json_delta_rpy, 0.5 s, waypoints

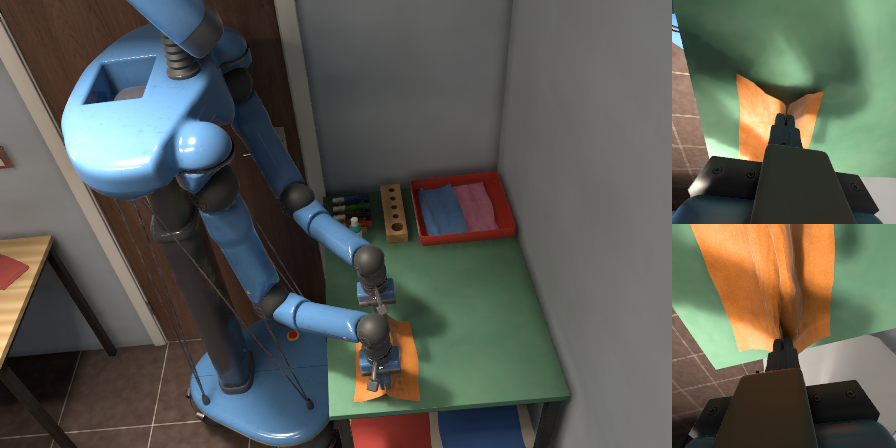R 418 -439 838, 7 0 -100, 100 -4 7, 3. L 426 -250 865, 8 0 -100, 100 -3 8, 2. Base. Camera 418 -1282 2217, -5 72 -69, 99 -3 -11

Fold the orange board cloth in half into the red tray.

{"right": {"position": {"x": 10.3, "y": 0.4, "z": 34.9}, "rotation": {"roll": 0.0, "pitch": -3.9, "yaw": 0.2}, "grip": 0.02}, "left": {"position": {"x": 7.2, "y": 1.9, "z": 21.1}, "rotation": {"roll": 0.2, "pitch": -2.7, "yaw": 0.0}, "grip": 0.01}}
